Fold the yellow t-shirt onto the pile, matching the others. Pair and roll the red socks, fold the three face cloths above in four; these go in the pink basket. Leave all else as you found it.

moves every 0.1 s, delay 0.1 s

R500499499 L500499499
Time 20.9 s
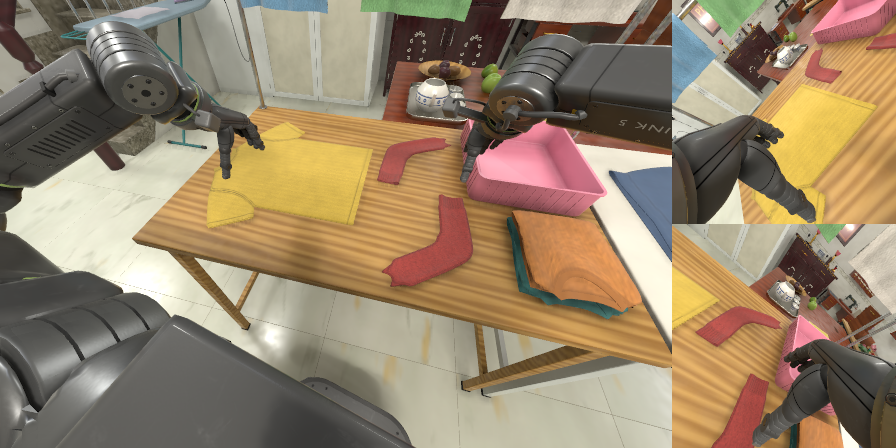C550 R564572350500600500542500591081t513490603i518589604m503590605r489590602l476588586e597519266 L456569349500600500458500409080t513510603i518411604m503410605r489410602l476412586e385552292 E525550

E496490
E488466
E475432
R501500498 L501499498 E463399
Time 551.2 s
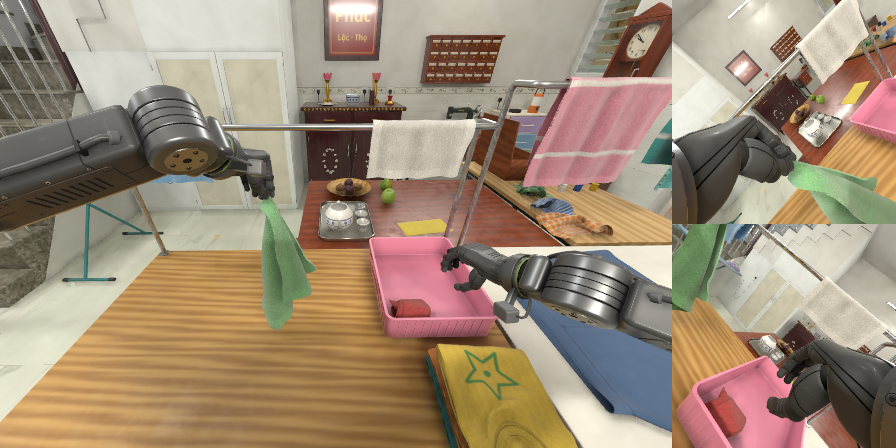C532 R557585339485591538468459586026t512520604i517559605m504559605r489559602l477561592e627557252 L467547355506595530480531407000t512463603i519455606m504465603r489462602l476460592e395533284 E500532

B499548500
B499537500
B499525500
hold
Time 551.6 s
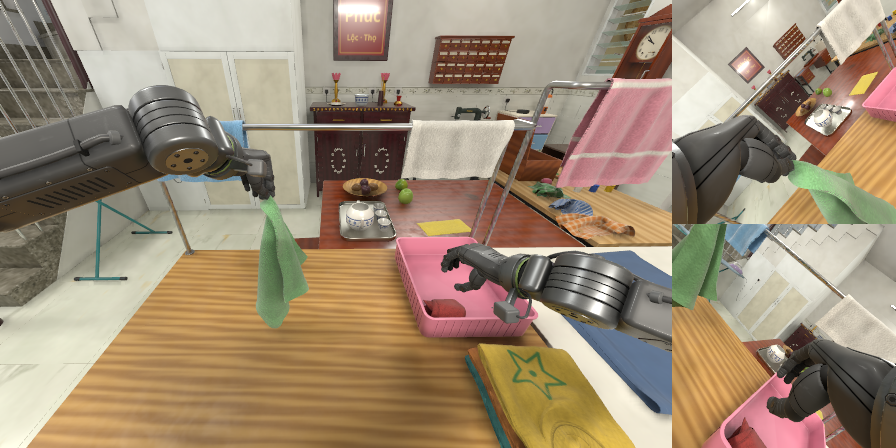C532 R558585339486591538468459586026t512520604i517559605m504559605r489559602l477561592e628556252 L468548355507595530480531407000t512463603i519455606m504465603r489462602l476460592e397533284 E500532

hold
hold
hold
hold
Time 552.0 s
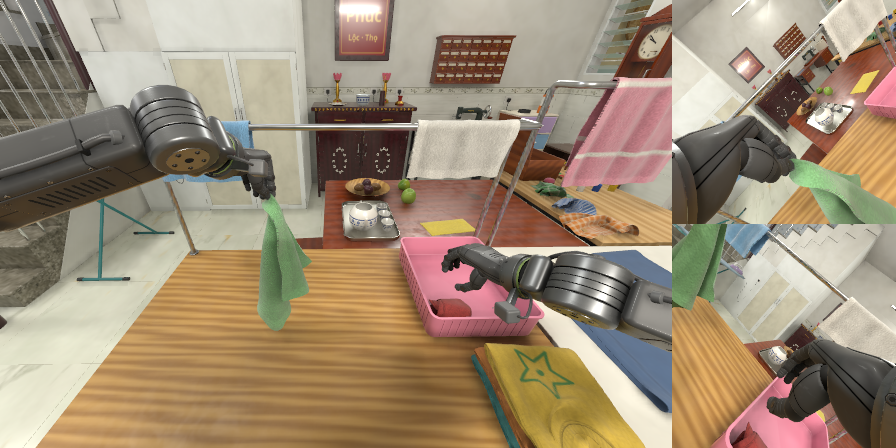C532 R557585340485591538469459586026t512520604i517559605m504559605r489559602l477561592e627557252 L468547355506595530480531407000t512463603i519455606m504465603r489462602l476460592e395533284 E500532

hold
hold
hold
hold
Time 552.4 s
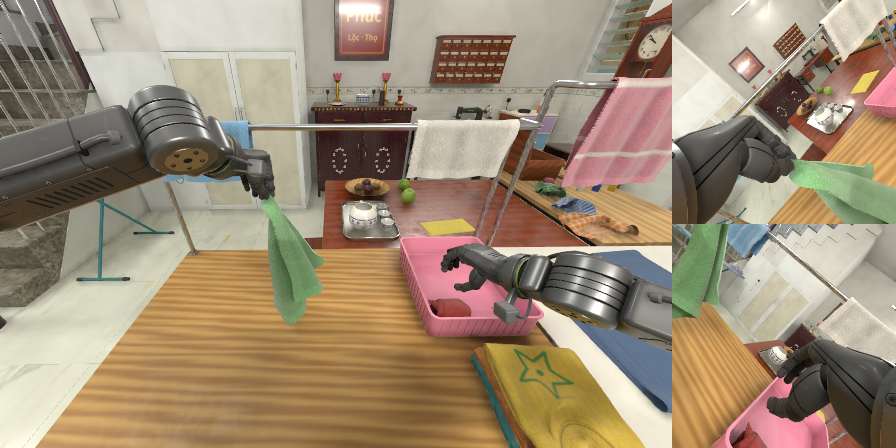C532 R557585339486591538468459586026t512520604i517559605m504559605r489559602l477561592e627557252 L468548355506595530480531407000t512463603i519455606m504465603r489462602l476460592e396533284 E500532

hold
hold
hold
hold
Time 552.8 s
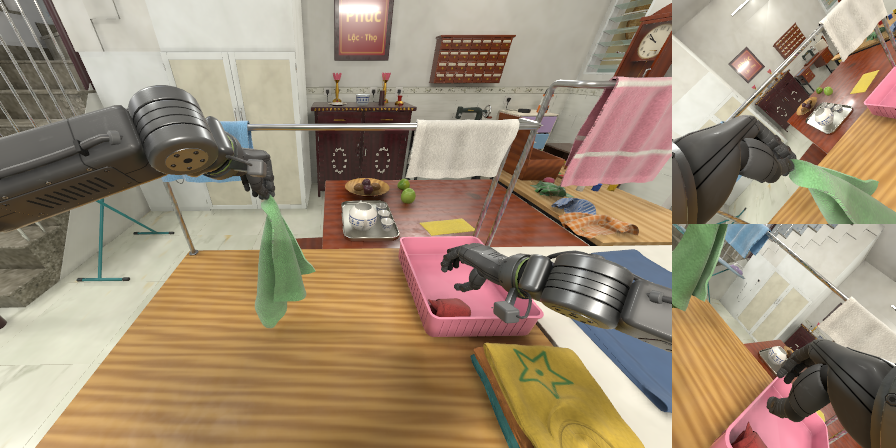C532 R557585339486591538468459586026t512520604i517559605m504559605r489559602l477561592e627557252 L467548355506595530480531407000t512463603i519455606m504465603r489462602l476460592e395533284 E500532

hold
hold
hold
hold
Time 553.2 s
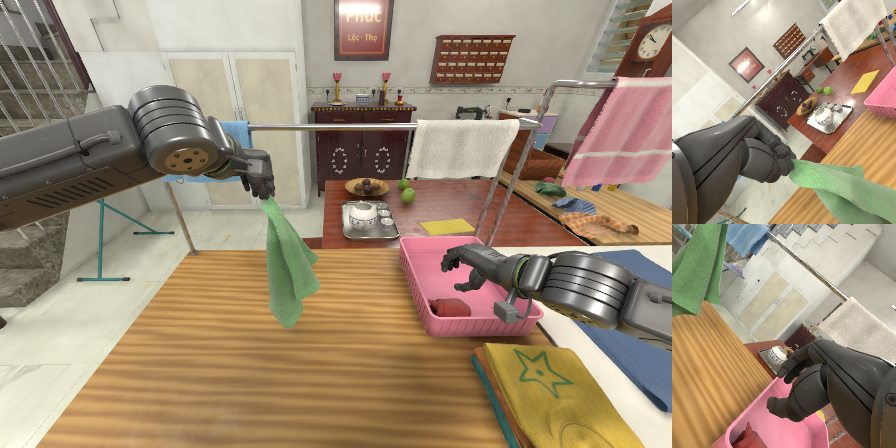C532 R557585339486591538468459586026t512520604i517559605m504559605r489559602l477561592e627557252 L467548355506595530480531407000t512463603i519455606m504465603r489462602l476460592e395533284 E500532

hold
hold
hold
hold
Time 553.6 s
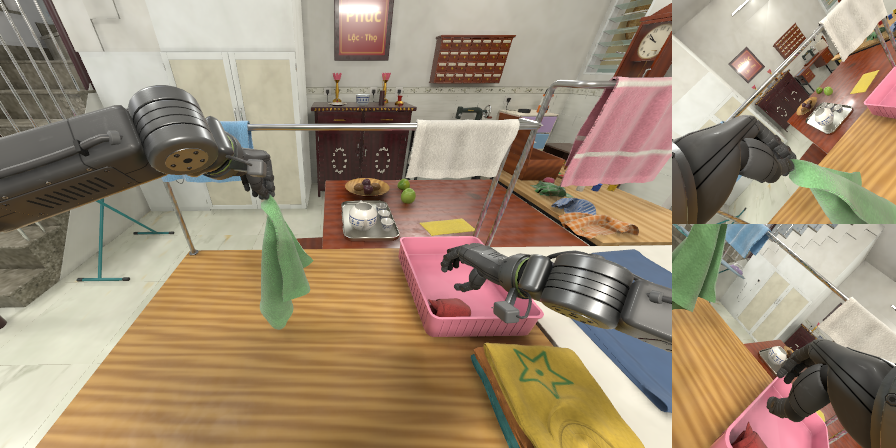C532 R557585339486591538468459586026t512520604i517559605m504559605r489559602l477561592e627557252 L467548355506595530480531407000t512463603i519455606m504465603r489462602l476460592e395533284 E500532

hold
hold
hold
hold
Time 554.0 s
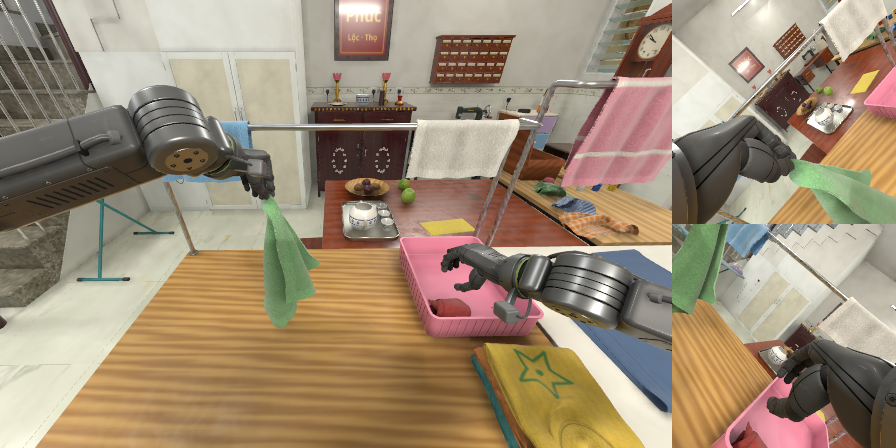C532 R557585339486591538468459586026t512520604i517559605m504559605r489559602l477561592e627557252 L467548355506595530480531407000t512463603i519455606m504465603r489462602l476460592e395533284 E500532

hold
hold
hold
hold
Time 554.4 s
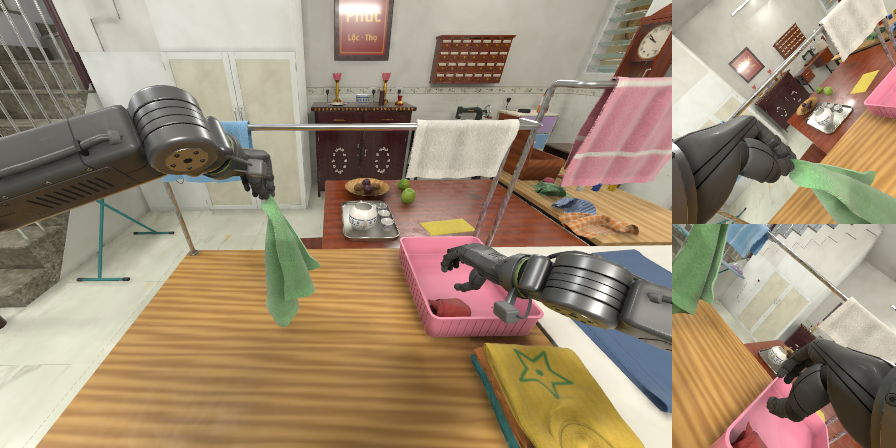C532 R557585339486591538468459586026t512520604i517559605m504559605r489559602l477561592e627557252 L467548355506595530480531407000t512463603i519455606m504465603r489462602l476460592e395533284 E500532

hold
hold
hold
hold
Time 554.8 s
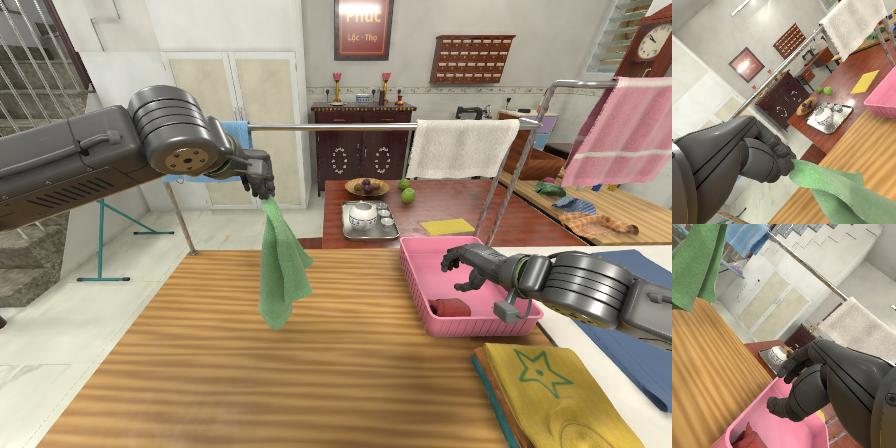C532 R557585339486591538468459586026t512520604i517559605m504559605r489559602l477561592e627557252 L467548355506595530480531407000t512463603i519455606m504465603r489462602l476460592e395533284 E500532

hold
hold
hold
hold
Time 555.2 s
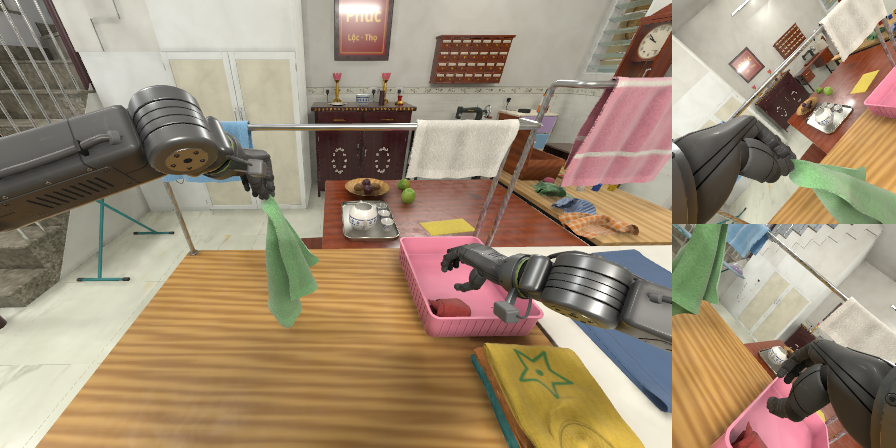C532 R557585339486591538468459586026t512520604i517559605m504559605r489559602l477561592e627557252 L467548355506595530480531407000t512463603i519455606m504465603r489462602l476460592e395533284 E500532

hold
hold
hold
hold
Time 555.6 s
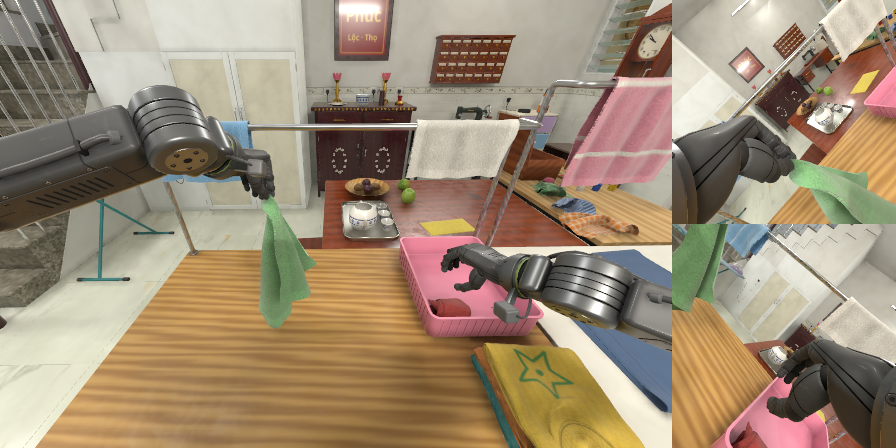C532 R557585339486591538468459586026t512520604i517559605m504559605r489559602l477561592e627557252 L467548355506595530480531407000t512463603i519455606m504465603r489462602l476460592e395533284 E500532

hold
hold
hold
hold
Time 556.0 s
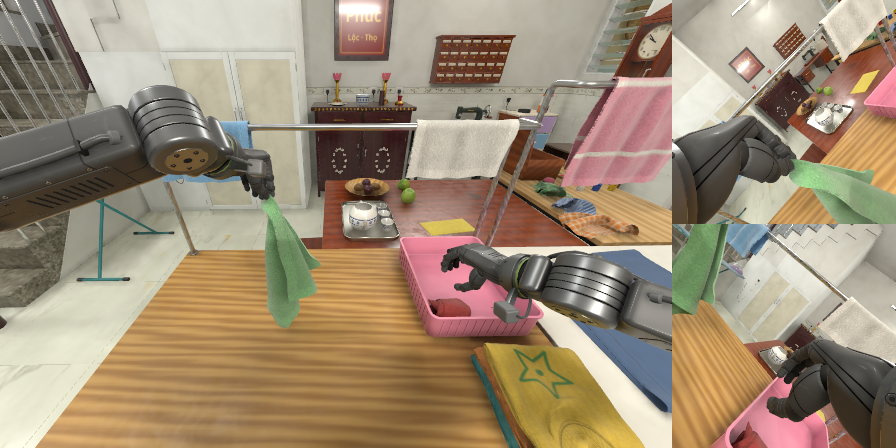C532 R557585339486591538468459586026t512520604i517559605m504559605r489559602l477561592e627557252 L467548355506595530480531407000t512463603i519455606m504465603r489462602l476460592e395533284 E500532

hold
hold
hold
hold
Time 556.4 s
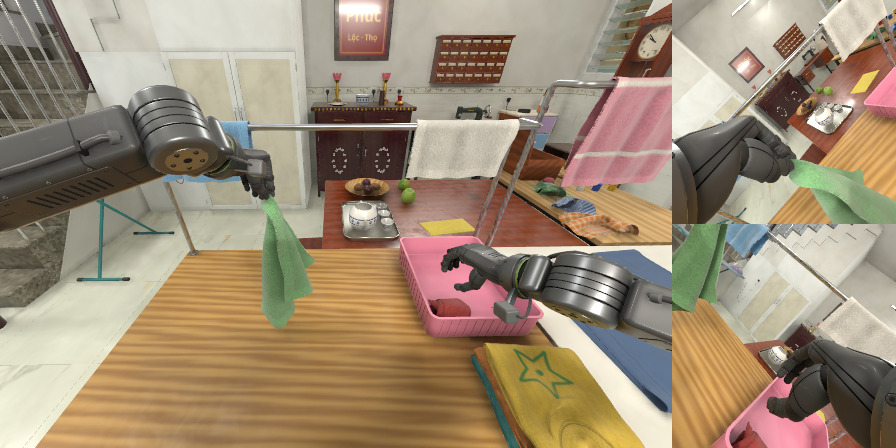C532 R557585339486591538468459586026t512520604i517559605m504559605r489559602l477561592e627557252 L467548355506595530480531407000t512463603i519455606m504465603r489462602l476460592e395533284 E500532

hold
hold
hold
hold
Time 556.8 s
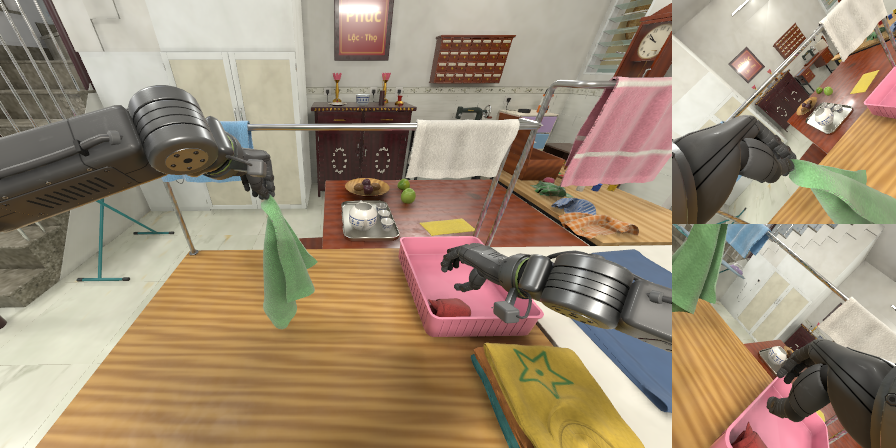C532 R557585339486591538468459586026t512520604i517559605m504559605r489559602l477561592e627557252 L467548355506595530480531407000t512463603i519455606m504465603r489462602l476460592e395533284 E500532

hold
hold
hold
hold
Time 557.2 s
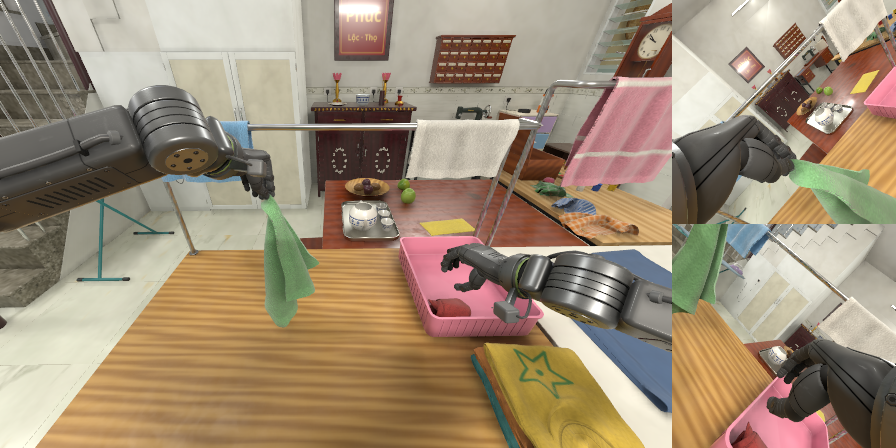C532 R557585339486591538468459586026t512520604i517559605m504559605r489559602l477561592e627557252 L467548355506595530480531407000t512463603i519455606m504465603r489462602l476460592e395533284 E500532

hold
hold
hold
hold
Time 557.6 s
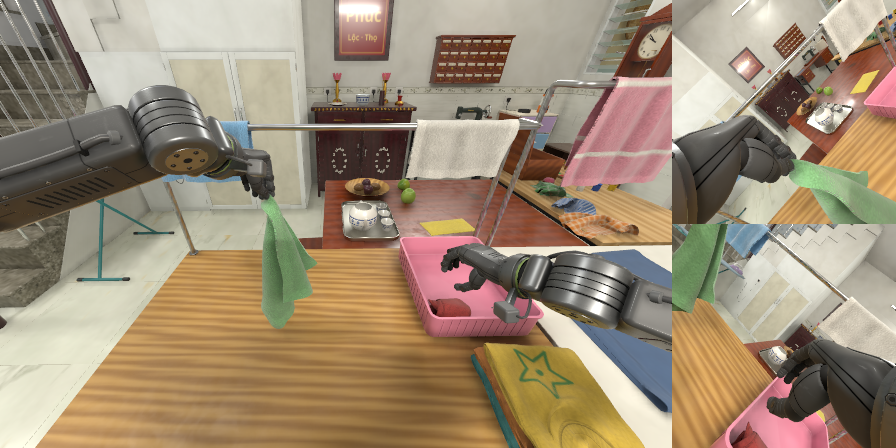C532 R557585339486591538468459586026t512520604i517559605m504559605r489559602l477561592e627557252 L467548355506595530480531407000t512463603i519455606m504465603r489462602l476460592e395533284 E500532

hold
hold
hold
hold
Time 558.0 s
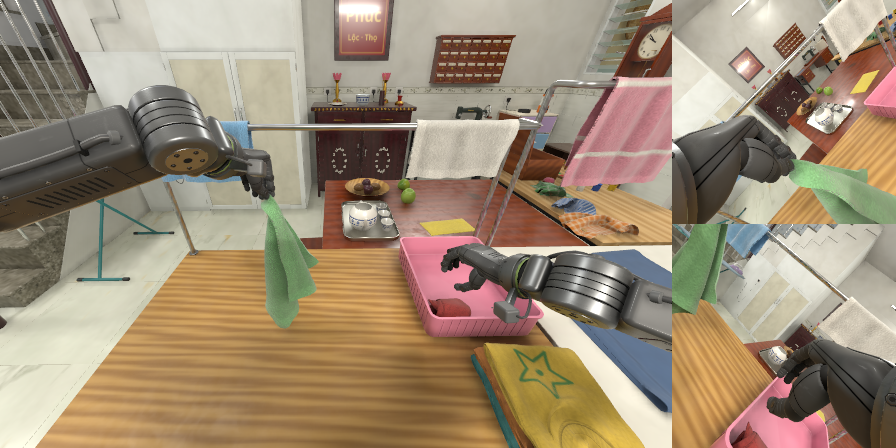C532 R557585339486591538468459586026t512520604i517559605m504559605r489559602l477561592e627557252 L467548355506595530480531407000t512463603i519455606m504465603r489462602l476460592e395533284 E500532

hold
hold
hold
hold
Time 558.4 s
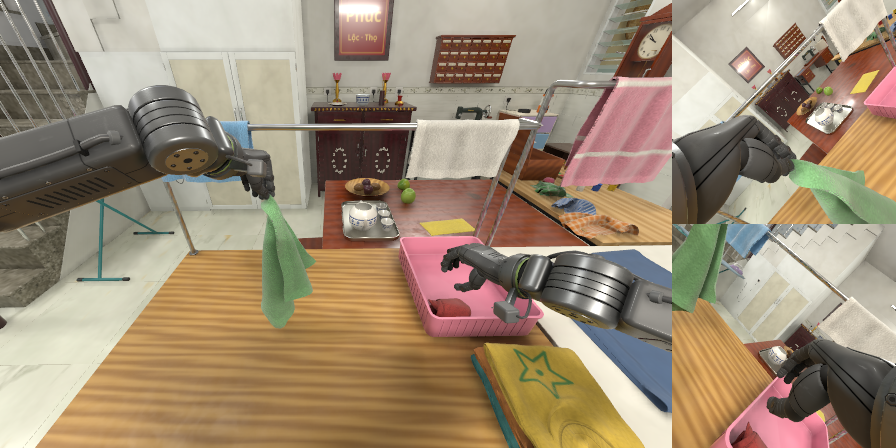C532 R557585339486591538468459586026t512520604i517559605m504559605r489559602l477561592e627557252 L467548355506595530480531407000t512463603i519455606m504465603r489462602l476460592e395533284 E500532

hold
hold
hold
hold
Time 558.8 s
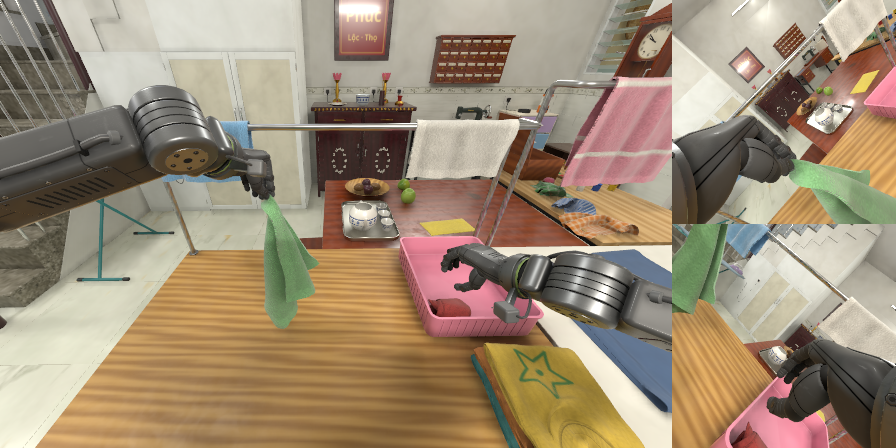C532 R557585339486591538468459586026t512520604i517559605m504559605r489559602l477561592e627557252 L467548355506595530480531407000t512463603i519455606m504465603r489462602l476460592e395533284 E500532

hold
hold
hold
hold
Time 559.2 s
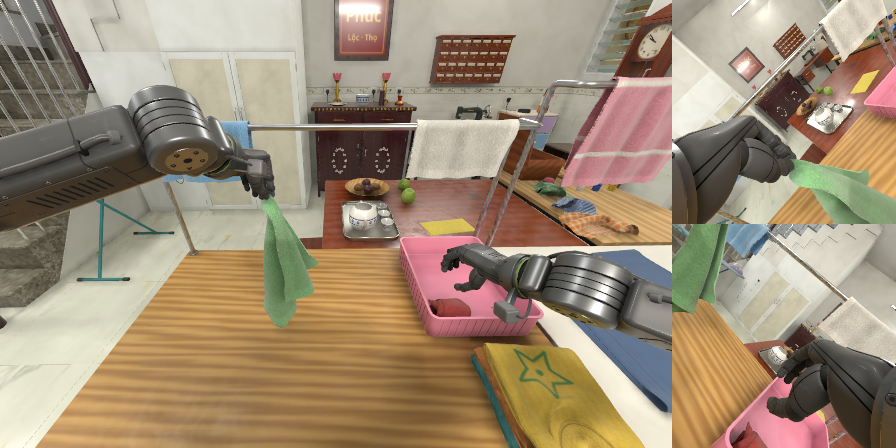C532 R557585339486591538468459586026t512520604i517559605m504559605r489559602l477561592e627557252 L467548355506595530480531407000t512463603i519455606m504465603r489462602l476460592e395533284 E500532

hold
hold
hold
hold
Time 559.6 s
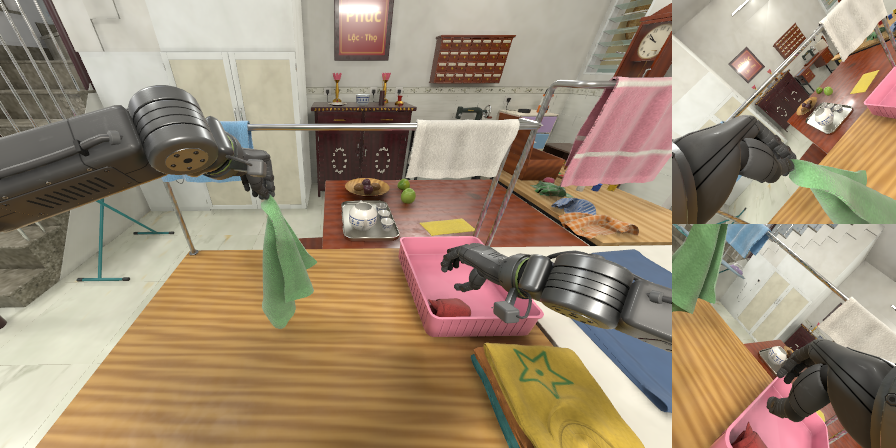C532 R557585339486591538468459586026t512520604i517559605m504559605r489559602l477561592e627557252 L467548355506595530480531407000t512463603i519455606m504465603r489462602l476460592e395533284 E500532

hold
hold
hold
hold
